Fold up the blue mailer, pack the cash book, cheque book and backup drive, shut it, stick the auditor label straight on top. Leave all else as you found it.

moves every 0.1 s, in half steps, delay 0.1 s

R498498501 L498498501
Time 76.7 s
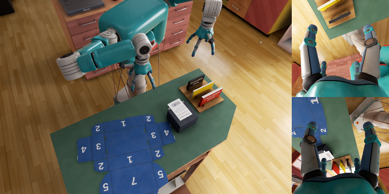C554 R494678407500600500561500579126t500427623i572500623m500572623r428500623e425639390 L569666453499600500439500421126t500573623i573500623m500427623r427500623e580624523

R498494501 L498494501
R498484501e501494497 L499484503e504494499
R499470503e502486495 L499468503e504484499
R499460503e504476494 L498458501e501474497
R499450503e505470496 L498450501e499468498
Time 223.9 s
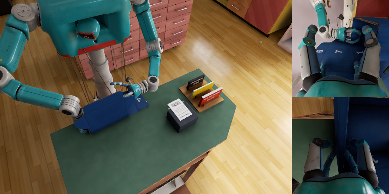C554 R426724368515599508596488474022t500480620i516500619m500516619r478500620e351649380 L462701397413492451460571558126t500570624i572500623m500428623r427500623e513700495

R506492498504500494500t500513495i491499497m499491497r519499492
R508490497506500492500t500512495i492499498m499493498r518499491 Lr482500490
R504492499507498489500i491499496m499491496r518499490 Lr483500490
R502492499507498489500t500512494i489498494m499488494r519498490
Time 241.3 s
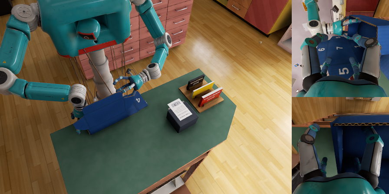C554 R422721373492599493596505471122t500432623i568500623m500568623r433500624e354652380 L466696403418512443467571562080t500547623i546500623m500454623r453500623e526696503

R501502502 L504498511502492493500
R501502502 L504498511504492492500
R501502504 L506496513504494492500
R501502504 L506496513502494493500
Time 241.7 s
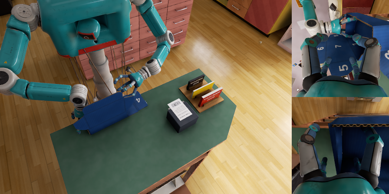C554 R422722373491599493596506471122t500432623i568500623m500568623r433500624e356652380 L467695405422517439467571562080t500547623i546500623m500454623r453500623e529694506

R501502502 L504498511502494493500
R501502502 L504498511504494492500
R501502502 L506496513503494490500
R503500501 L506496513501494491500e515490512
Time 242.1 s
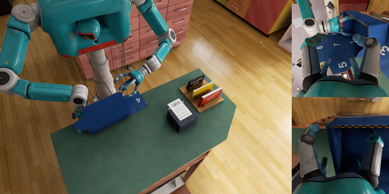C554 R422723373491599493596506471122t500432623i568500623m500568623r433500624e356653380 L469695407426523436469572562080t500547623i546500623m500454623r453500623e532693508

R503502503 L504498511502494493500e512492511
R503506503 L504498511504494492500
R503508503 L505496513504494492500
R503510503 L506496513502494493500
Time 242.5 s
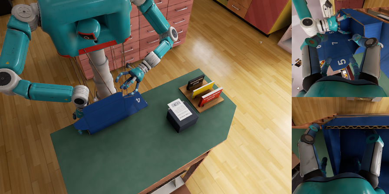C554 R423724373491599493596506471122t500432623i568500623m500568623r433500624e357653381 L470696409431529434470572562080t500547623i546500623m500454623r453500623e535691510

R503512503 L505498509502494495500
R501514504
R501518504
R501522504496502501500i500500501
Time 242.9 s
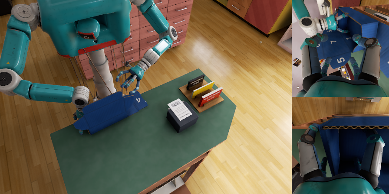C554 R423725374492600494596506472122t500432623i568500622m500568623r433500624e357654381 L471695411434532432470572562080t500547623i546500623m500454623r453500623e535691512

R501522504
Rm500500501
L502498499
hold
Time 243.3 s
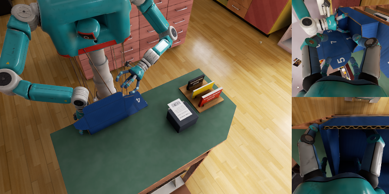C554 R424725373493600495596505472121t500433623i568500622m500568623r433500624e357655381 L471695411434532432471572562080t500547623i546500623m500454623r453500623e535691512

Ri500500502
hold
hold
L504498499
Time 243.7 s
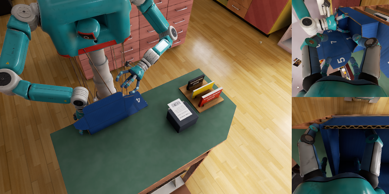C554 R424725373494600495596505472121t500433623i568500623m500567624r433500624e357654381 L471695411434532432471572562080t500547623i546500623m500454623r453500623e535691512

hold
hold
hold
Rm500501499 L509514497515504482500t500508500i509500500m500491500r492500500
L520528495531508466500t500517500i517500500m500483500r483500500
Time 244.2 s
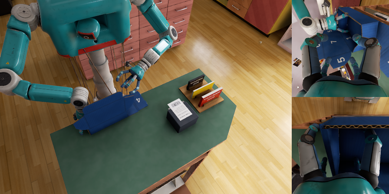C554 R424725373494600496596505472121t500433623i568500624m500567624r433500624e357654381 L471695411434532432471572562080t500547623i546500623m500454623r453500623e535691512

Ri499500500 L525532493539510459500t500523500i524500500m500476500r476500500
Ri500500499 L524532496539510459500r481500500
L524532496539510459500
L524534496539510459500t500503500
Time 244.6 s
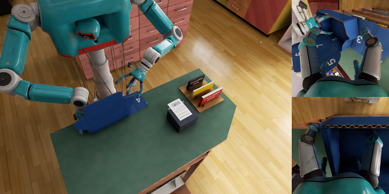C554 R424725373494600496596505472122t500433623i568500623m500568623r433500624e357655381 L475703411443564448494559580126t500569624i570500623m500430623r430500623e541684499

Ri499500501 L521534495539510459500t500502500i501500500m500499500
L521534495539508459500
Ri499500502 L521534495539508459500
L519536493536510462500
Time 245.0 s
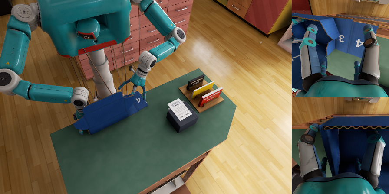C554 R424725373494600495596505472122t500433623i568500622m500568623r433500624e357655381 L481711410465590474515533593126t500573624i573500623m500427623r427500623e541675482

Rm500500501 L507536491521506476500
L492534488507502491500
L478524484
L468514481
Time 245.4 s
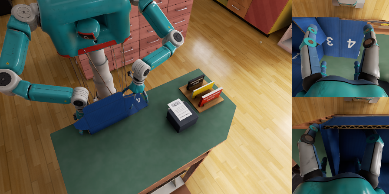C554 R424725373494600495596505472122t500433623i568500623m500568623r433500624e357655381 L483720409482598491523513596126t500573624i573500623m500427623r427500623e536672471

L465506478
L464504476
L462502477
Ri499500502 L465500478
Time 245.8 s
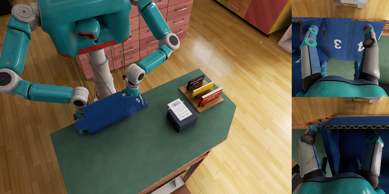C554 R424725373494600495596505472121t500433623i568500623m500568624r433500624e357655381 L476722405482598491524513596126t500573624i571500624m500429624r427500623e530673466

L468498479i503500499m500496499
L474498479i504500498m500495498
L483498481i504500498
Rm500500499 L493498486i504500498m500496498
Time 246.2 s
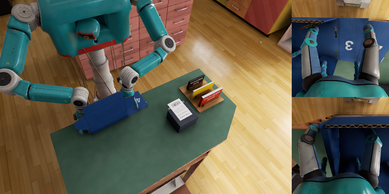C554 R424725373494600496596505472121t500433623i568500624m500568624r433500624e357654381 L469722401481598491524513596126t500573624i571500624m500429624r427500623e524673462

Ri499500500 L501498489
Li503500499m500493497
L496500506m500492497
L489498518m500491496
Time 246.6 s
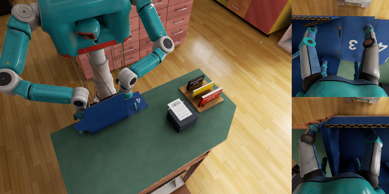C554 R424725373494600496596505472121t500433623i568500623m500568623r433500624e357655381 L468722399481598491524513596126t500573624i573500623m500431625r427500623e522672460

L491498518m500492497
Rm500500501 L496500512
Lm500498499
L500502506
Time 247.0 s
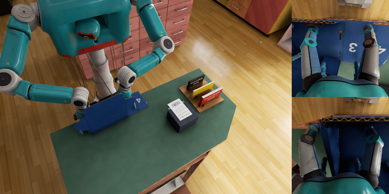C554 R424725373494600495596505472121t500433623i568500623m500568623r433500624e357655381 L466722401481598491522514597126t500573624i571500624m500423622r427500623e523673461

Ri498500501 L508502504i505500498m500501500
L518502502i506500498m500501500
L528500507m500502501
L536498513
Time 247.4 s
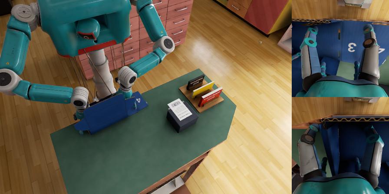C554 R424725373494600495596504472121t500433623i568500623m500568623r433500624e357655381 L468722401481598491523513596126t500573624i573500623m500424622r427500623e523673462

L540496518m500502501
L539496520i500500499
L537496521i499500500m500501500
Ri498500502 L537494521
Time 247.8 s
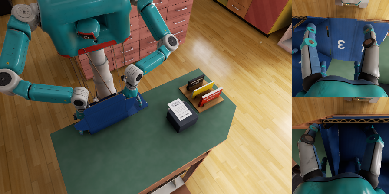C554 R424725373494600495596504472121t500433623i568500623m500568623r433500624e357655381 L475722405481598491523513596126t500573624i575500622m500427623r427500623e529673466

L538492525i499500501
Rm500501500 L538490525i498500501
L525492517
L508496506
